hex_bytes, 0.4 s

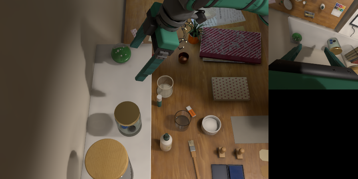R -38 688 462, -48 87 -6, 13 0 -99, 105. Camera 827, -6 88 47, 100 7 0

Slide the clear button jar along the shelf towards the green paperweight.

7A6C7D81F7847B66FE2EF
